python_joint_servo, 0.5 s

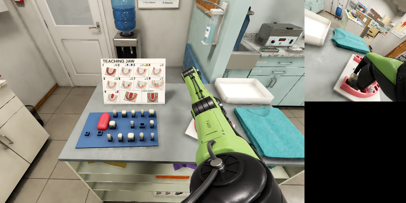R joints 43 50 35 -109 120, 352 -676 91, -1 -5 -100, -96 -28 2, 11, tips 15 29 125, 15 66 126, 6 43 68, -10 41 60. Torso joints 781. Base. Head -42 42. Camera 112 -56 663, 55 -50 -67, -67 -74 0
arm.servo_j([0.748, 0.876, 0.613, -1.907, 2.092])
arm.gripper.move(0.011)
arm.move_thumb(0.015, 0.029, 0.125)
arm.move_index(0.015, 0.066, 0.126)
arm.move_middle(0.006, 0.043, 0.068)
arm.move_ring(-0.010, 0.041, 0.060)
torso.move(0.781)
base.move(0.000, 0.000, 0.000)
head.move(-0.732, 0.732)

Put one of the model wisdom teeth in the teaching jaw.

arm.servo_j([0.732, 0.856, 0.571, -1.839, 2.117])
arm.gripper.move(0.000)
arm.move_thumb(0.015, 0.034, 0.124)
arm.move_index(0.016, 0.060, 0.125)
arm.move_middle(0.006, 0.043, 0.069)
